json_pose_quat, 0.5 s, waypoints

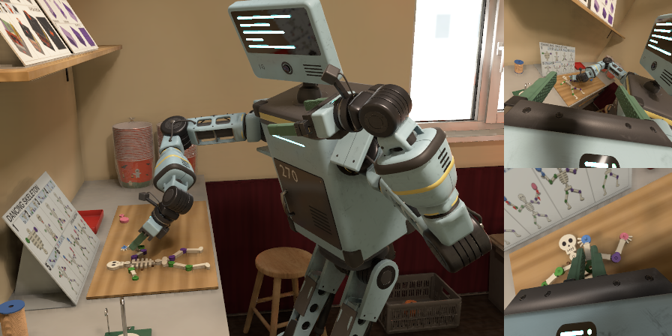R 528 -269 886, 57 -40 -72, -57 -82 0, 13. L 334 336 1354, 30 -94 -16, -90 -33 27, 110. Base. Camera 868 1186 1528, -44 -86 -27, -89 46 -2
{"right": {"position": [0.528, -0.269, 0.886], "rotation": [0.114, 0.884, -0.276, 0.360], "gripper": 0.013}, "left": {"position": [0.334, 0.336, 1.354], "rotation": [0.451, 0.671, -0.361, 0.465], "gripper": 0.110}, "base": [0.000, 0.000, 0.000]}

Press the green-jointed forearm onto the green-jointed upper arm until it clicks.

{"right": {"position": [0.563, -0.161, 0.878], "rotation": [0.044, 0.918, -0.111, 0.377], "gripper": 0.000}}
